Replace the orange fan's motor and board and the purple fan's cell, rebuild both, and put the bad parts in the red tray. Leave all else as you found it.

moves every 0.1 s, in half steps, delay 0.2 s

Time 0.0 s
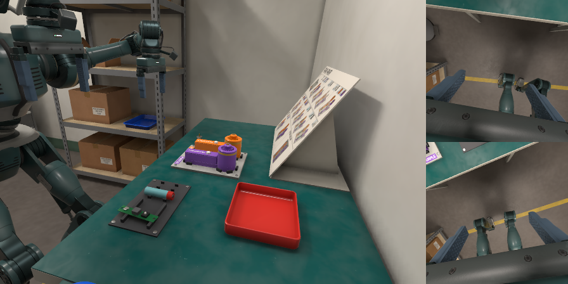C521 R420526378501600501462501408110e362485332 L447543471500600500462500407110e416501538

hold
B503500501
B510499502
B521497504
B532495506
B541494508
B549494510
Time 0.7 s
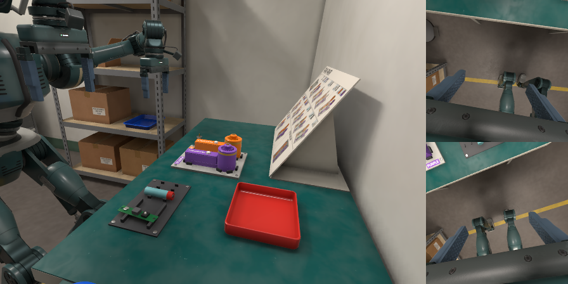C521 R428526375501600500463501407110e370485328 L454543469500600500463500407110e422501535

B557493511
B562493512
B564492513
B566492513
B567492513
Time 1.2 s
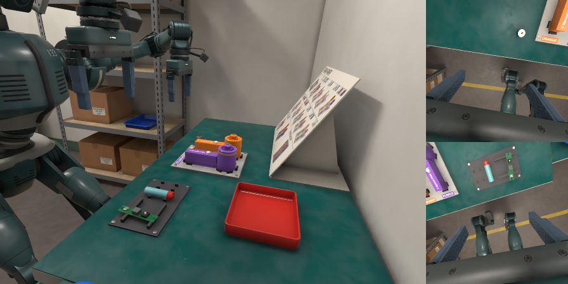C521 R458526364501600501467501406110e402485315 L480543459500600500467500405110e445501524

B566492513
B562492512
B556493511
B549494510
B542495509
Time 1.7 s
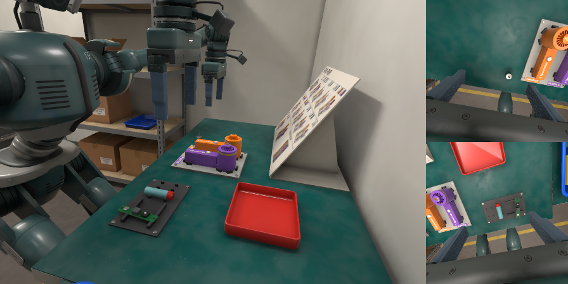C521 R492527353501600501471501404110e438485302 L509543449500600500472500404110e471501513

B533495507
B523497504
B513498502
hold
hold
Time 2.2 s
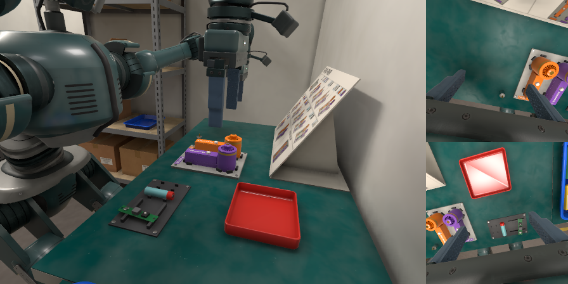C521 R508527349501600501473501404110e455485297 L523543445500600500474500403110e484501508

hold
hold
hold
L499506487500500500460
L496512469500500500460
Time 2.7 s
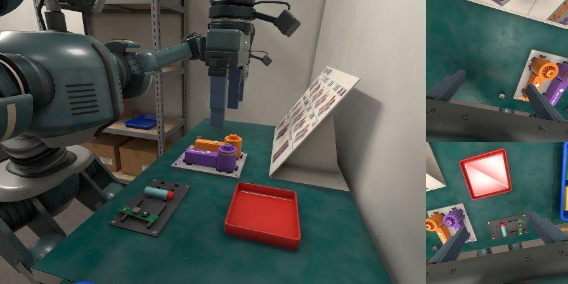C521 R508526349501600501473501404110e455485297 L523543445500600500474500403110e483501508

L493522444500500500460
L492530424500500500463
L491536414
L491538411e543488440
L490538415e540490438
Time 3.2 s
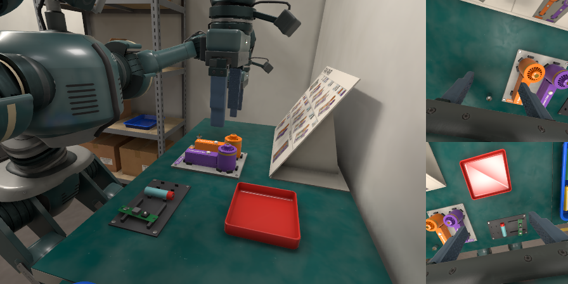C521 R508526349501600501473501404110e455485297 L521549430500600501474501403073e492500498

L491536425497500501500e534496443
L494530446
L496522469
L499512487
hold
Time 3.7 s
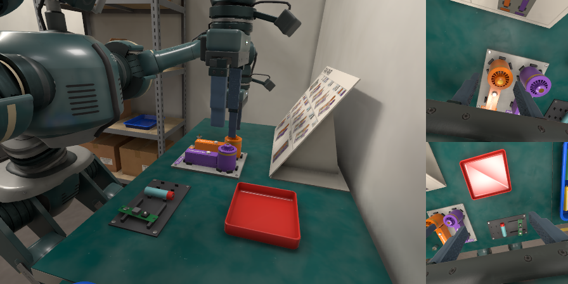C521 R508526349501600501473501404110e455485297 L519558413500600500474500403063e500499485

L500500500500502500500
hold
hold
L500516500
L499532502
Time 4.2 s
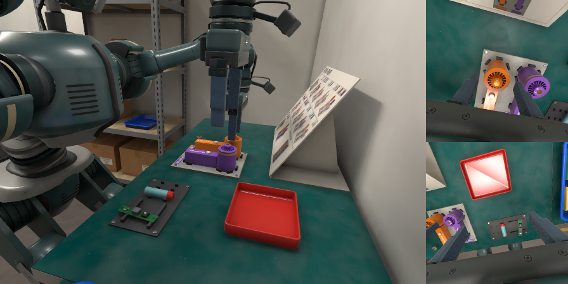C521 R508526349501600501473501404110e455485297 L519558412500600500473500404063e500499485

L499538502
L499532502500498500500
L498526499
L498522499
L500516500
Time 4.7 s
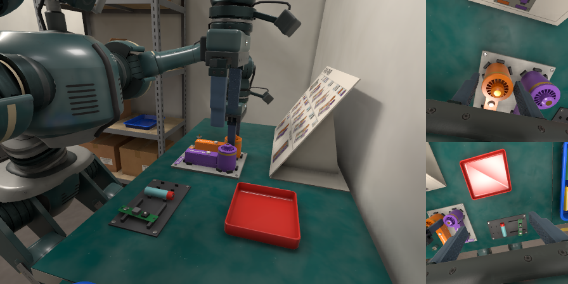C521 R508526349501600501473501404110e455485297 L519567412500600500474500403063e501503485

L500510500
hold
hold
L500500500500500500478
hold
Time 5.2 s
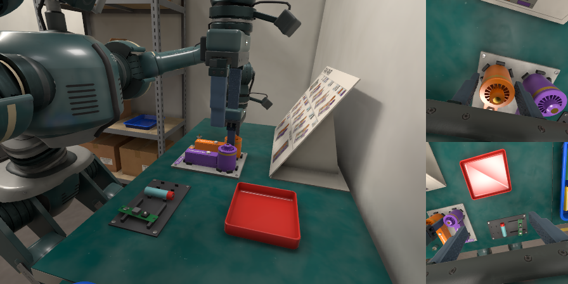C521 R508526349501600501473501404110e455485297 L519569412500600500474500403063e502504484

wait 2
L500498500
L500494500
L500490500
L500480500
L500472500
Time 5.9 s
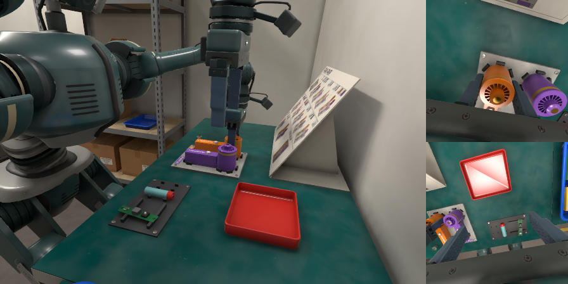C521 R508527349501600501473501404110e455485297 L519569412500600500474500403049e502504484

L500462500
L502470501e494480501
L502470501
L500472500
L500482500
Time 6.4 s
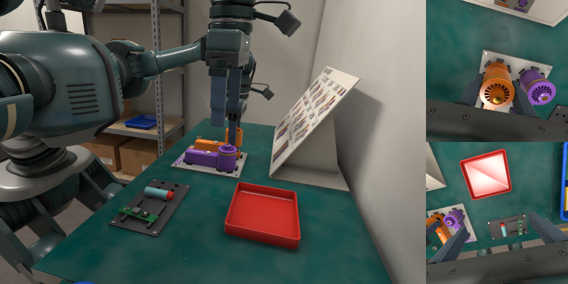C521 R508526349501600501473501404110e455485297 L519561412500600500474500403049e500500485

L500494500
hold
hold
R502506516500500500460 L502494508
R506514535500500500460 L504488519
R510526561500500500460 L510486540
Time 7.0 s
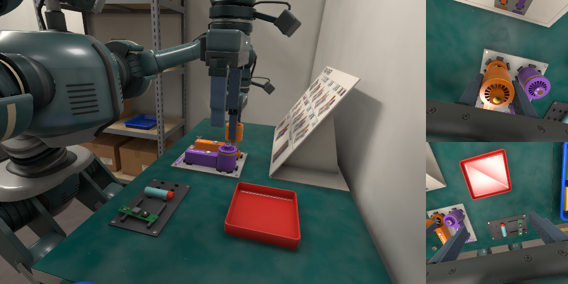C521 R508526349501600501473501404110e456485297 L519559412500600500474500403049e500499485

R514534578500500500460 L516488560
R517538589500500500460 L521492575
R516538593500500500460 L521496582
R515540595500500500460e537506576 L520504584
R516540593500500500462 L521510582e461516549
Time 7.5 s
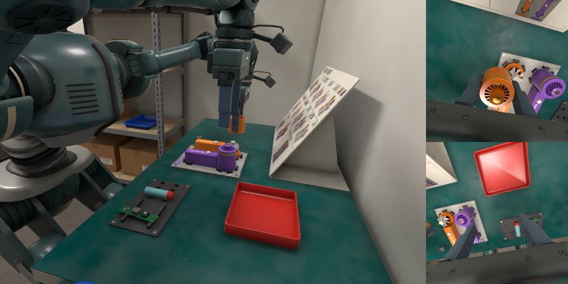C521 R511535368500600501473501404069e466487311 L523556427500600500474500403049e493502498

R516538593 L520524577503500499500e466518542
R516540593 L518538568e469522537
R515542591 L513552551
R515546591 L508556531
R515548584498502499500 L503546514
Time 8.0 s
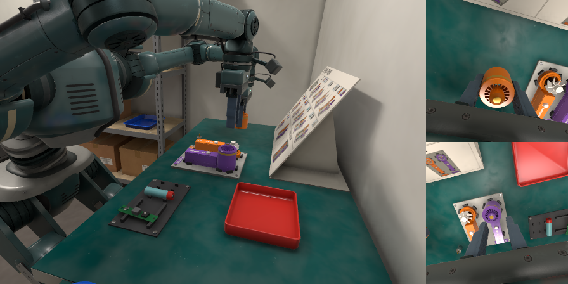C521 R516545394500600500473500404026e474492334 L528562447500600500474500403049e484508509

R513548572 L500530504
R508542550501500498500 L500514500
R504532527
R502518508
hold
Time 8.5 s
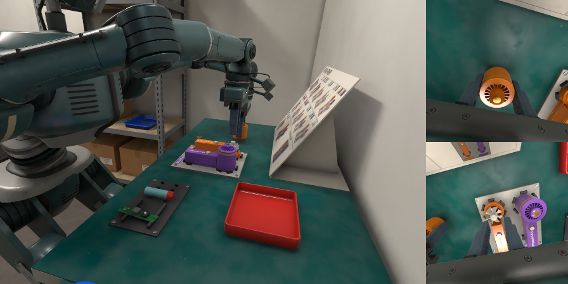C521 R519558412500600500473500404026e477500351 L529571450500600500474500403049e484510510

R500500500
hold
R500500500 L500502500
R500512500 L498510499497500501500
R499524497 L497518501
R498526499 L499518502
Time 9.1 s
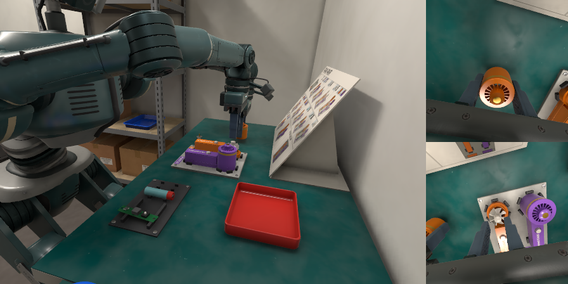C521 R519559413500600500473500404026e477501351 L529571450500600500474500403049e484511510

R498518499 L500512500
R500512500 L500508500
R500508500
R500504500 L500502500
R500502500
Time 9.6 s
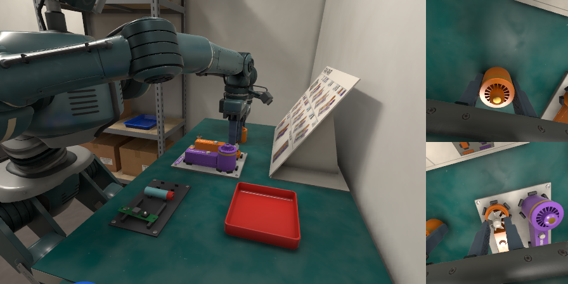C521 R519564413500600500472500404026e478503350 L529575450500600499474499403049e484512510

R500502500500500500485 L500502500500502500513
hold
R502500501
hold
R500496500 L500498500
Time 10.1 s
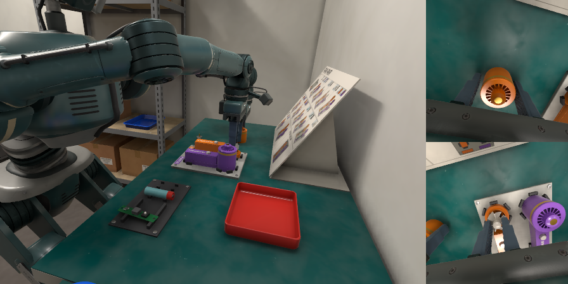C521 R519565413500600500473500404014e478503350 L529575450500600499473499404062e484512510

R498482499 L500490500
R499462494 L500478500
R495446475 L500460500
R486440451 L501448498
R479450425 L500446496
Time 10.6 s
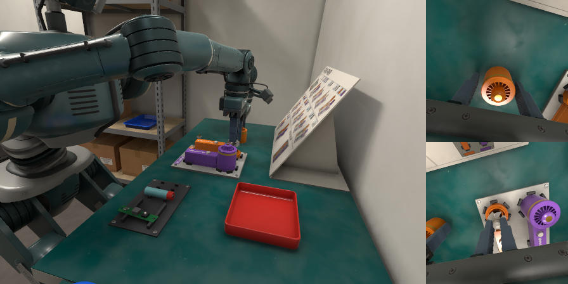C521 R519559412500600500473500404013e477499348 L529572450500600499473499404062e483511510

R474468407e483462404 L498452489500500500470
R473482402 L494466472
R471490398 L488482452e522474474
R471498398 L484492435e530476465
R471500398 L483494427e536482459
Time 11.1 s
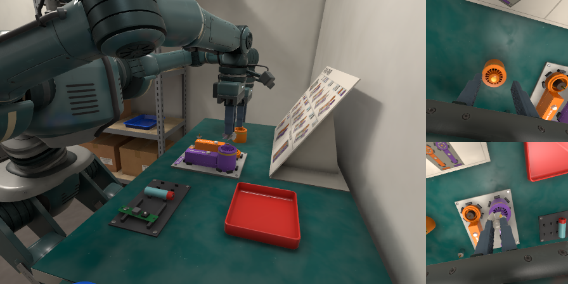C521 R512550390501600500473500404013e472491323 L528560446500600499473499404045e486506507

R472502399 L479498425e536484454
R473502397 L480500423e535480449
R472502396499500502500 L480504423
R471502398 L483508427
R469508400 L483516437
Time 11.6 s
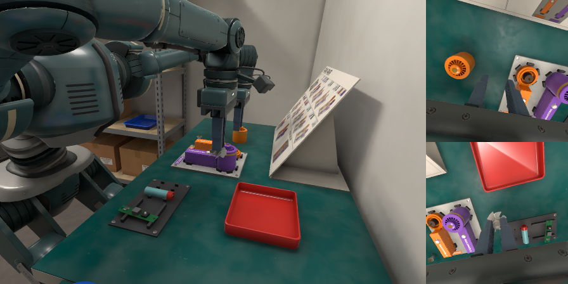C521 R504550362501600500473501404013e460491298 L523559426500600500473500404032e495501494

R471514401499500502500 L487518449
R475528410e442520442 L492520469
R477538421 L495518485
R485540450 L498510496
R492536476
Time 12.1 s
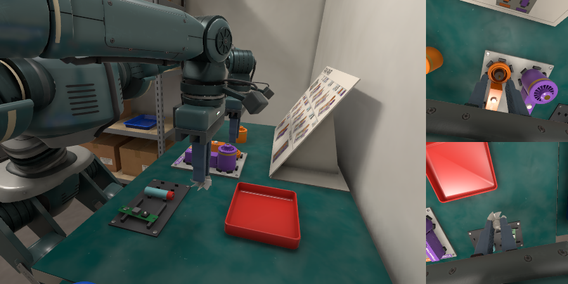C521 R497554336500600500473500404013e444497280 L519563413500600500473500404032e501501485

R499522494 L500502500
hold
R500500500
hold
hold
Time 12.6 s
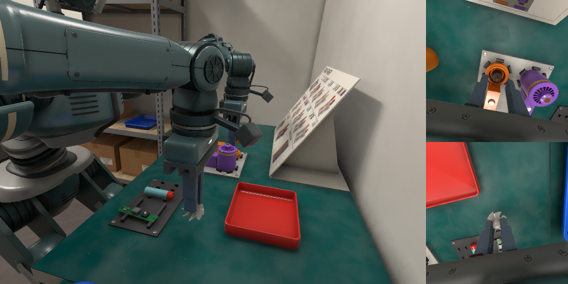C521 R495560331500600500473500404013e442500278 L519564412500600500473500404032e501502485

L502510501
L502520501503498499500
L500524500
L501520498500500500500
L500516500
L500510500
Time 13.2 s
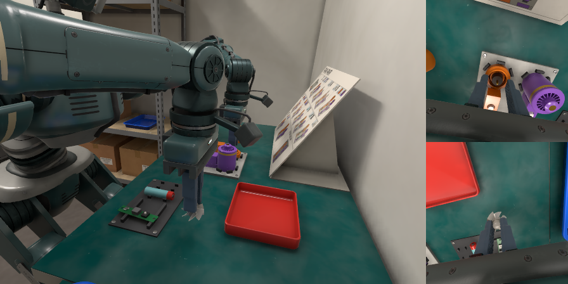C521 R495560331500600500473500404013e442500278 L519569412500600501474501403032e502503484

hold
hold
L500500500500500500483
hold
hold
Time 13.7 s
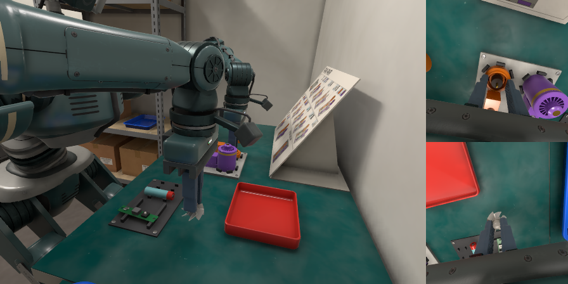C521 R495560331500600500473500404013e442500278 L519570412500600500474500403026e502504484

hold
L500498500
L500484500
L501464498e496480500
L504444483e499468483
L504432464
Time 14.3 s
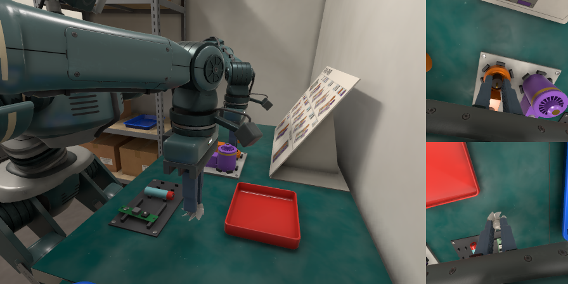C521 R495560331500600500473500404013e442500278 L519568412500600500474500403019e501502484

L505440437
L507458414
L508476403
L507488400e517488404
L508496398e512494400
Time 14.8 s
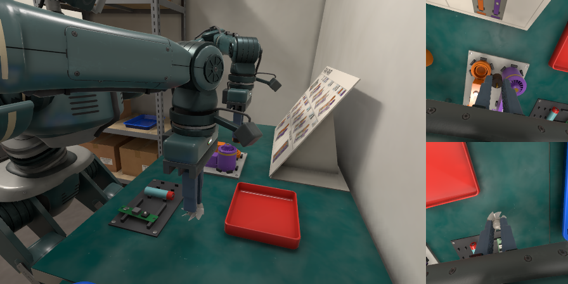C521 R495560331500600500473500404013e443500278 L521553397500600501474501403019e505496467

L509504397e505502399
L508512398
L508520403
L507534414498498499500
L508546429
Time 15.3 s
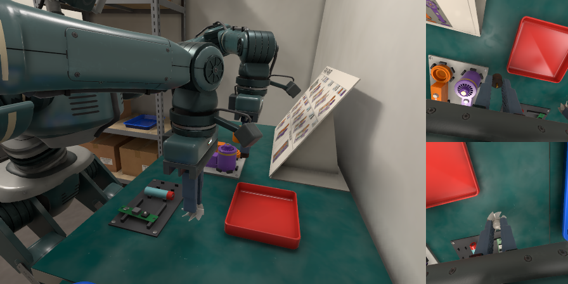C521 R495560331500600500473500404013e442500278 L523554369500600501474501403019e506497439

L505546456
L503538481
L502520497
hold
hold
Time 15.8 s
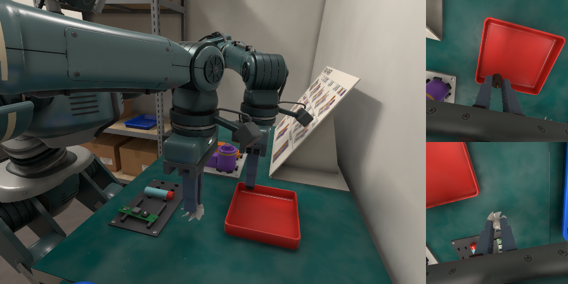C521 R495560331500600500473500404013e442500278 L524564356500600500475500403019e506504429

L500500500
L500504500
L497516501500500504500e501504498
L496530502500502507500
L497532501
L499526502499500502500
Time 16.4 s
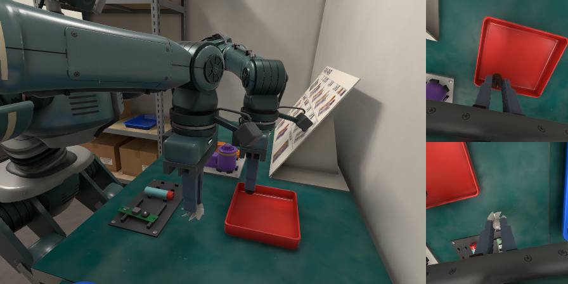C521 R495560331500600500473500404013e442500278 L524567356498600500475500403019e506505429

L499518502
L500512500
hold
L501506498500500500513
hold
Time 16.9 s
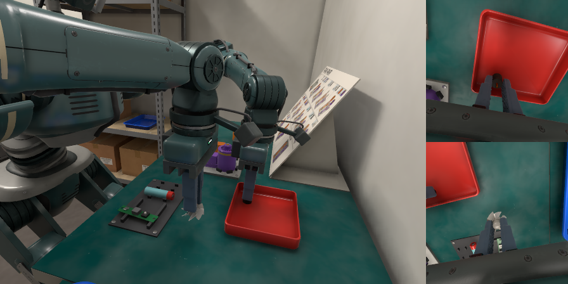C521 R495560331500600500473500404013e442500278 L523571357497600500474499403019e506508429

hold
hold
hold
L500502500
L500494500
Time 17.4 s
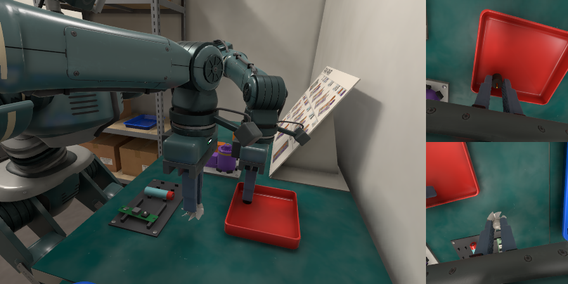C521 R495560331500600500473500404013e442500278 L523572356497600500474499403028e506508429

L502476501
R502500501 L500458504
R504496512 L492442523
R508492529 L482436546e503454552
R514492552 L474448574e504454579
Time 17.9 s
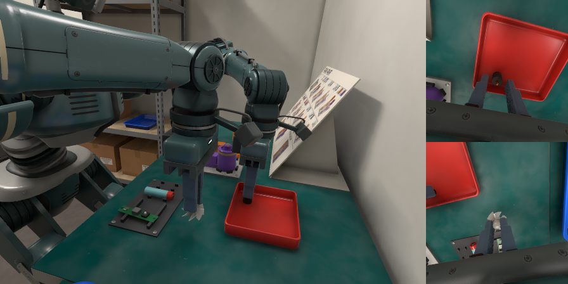C521 R496560331500600500473500404013e443499279 L523566357497600500474499403032e506504431

R520492572 L466466594
R526496586 L464484605
R527498591 L462492607
R527500591e556488569 L460496607e486488607
R525502590e552488571 L460498607501502498500
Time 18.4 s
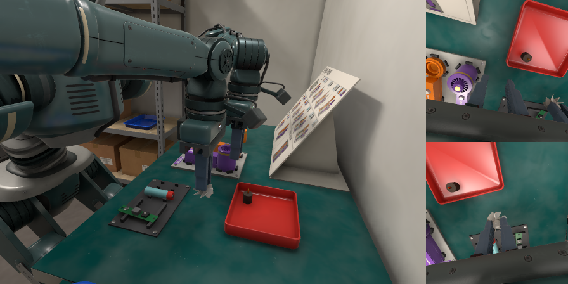C521 R501558348500600500473500404013e457497291 L515556380497600499474499403032e507496458

R523504586 L460500607
R521506575 L461502608
R515508555 L461502608
R509508534 L461502606503500499500
R505506515 L461506606
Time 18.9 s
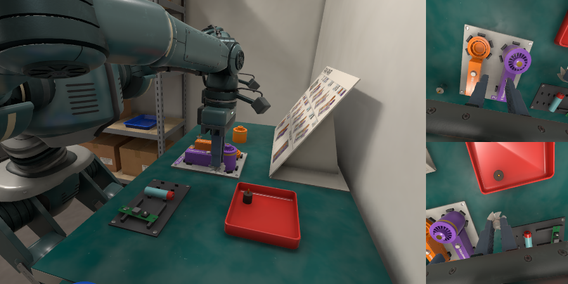C521 R507559371499600500473499404013e469496308 L505556409498600499474499404032e498497487

R502502504 L464514605
L464526600501500498500
L467540588
L479544558
L491540530
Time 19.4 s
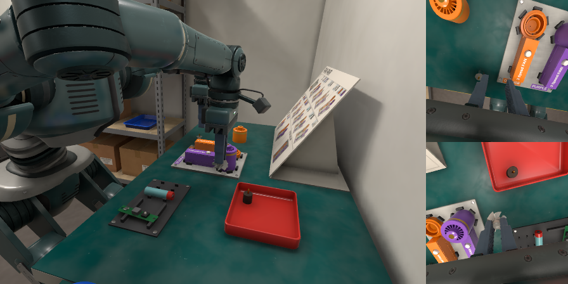C521 R508560374500600500473500404013e470497310 L495560436500600500473500404032e480508512

L496524509
hold
hold
hold
L502512501
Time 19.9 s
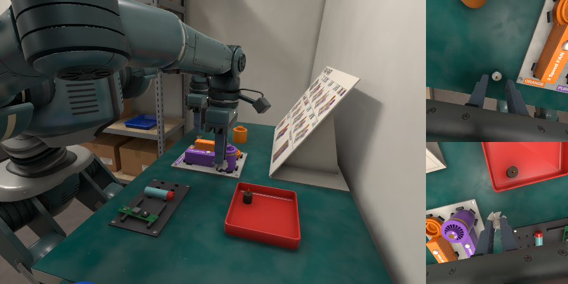C521 R508560374500600500473500404013e470497310 L492567442500600500473500404032e477511516

L502522501
L500524500
L500520500
L500514500
L500510500e499496502
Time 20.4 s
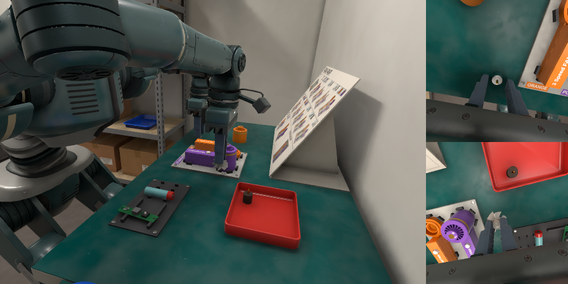C521 R508560374500600500473500404013e470497310 L493572442500600500474500404032e477513515

hold
hold
hold
L500500500500500500483
hold
hold
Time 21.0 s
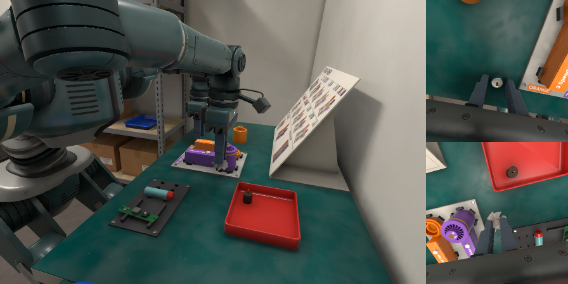C521 R508560374500600500473500404013e469497310 L493573442500600500474500404031e477512515

hold
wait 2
L500492500
L501474498
L510454488
L524438473
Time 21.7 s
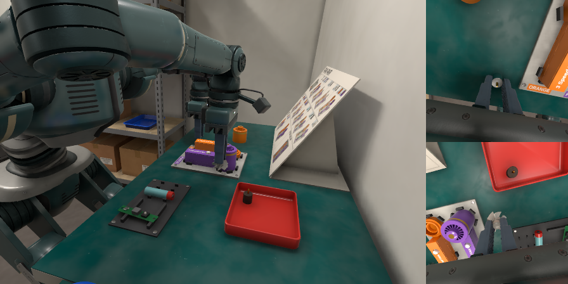C521 R508560374500600500473500404013e469497310 L493572442500600500474500404019e477512515

L544440454
L557458437
L566480426e563458424
L570496421
L569508426
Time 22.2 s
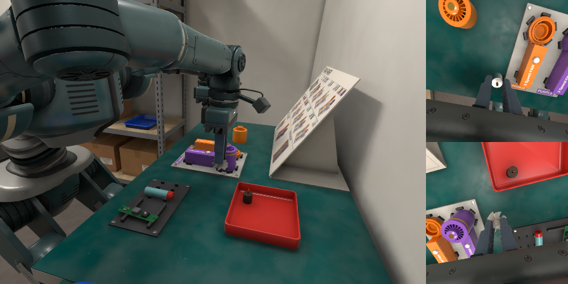C521 R508560374500600500473500404013e470497310 L503558431499600501473500404019e489502502

L563522431
L549530446
L529532469
L512526489
L504514498
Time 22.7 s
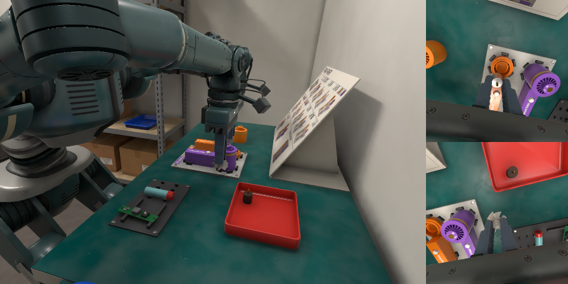C521 R508560374500600500473500404013e470497310 L518562413499600501474500404019e501501485

hold
hold
hold
hold
L498508499499500497500
L498518499500500496500
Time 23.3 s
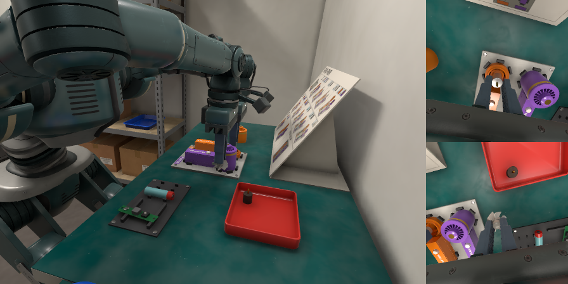C521 R508560374500600500473500404013e469497310 L519565412500600500474500404019e501502485

L499522502
L500518500
L500514500
L500512500
L500508500
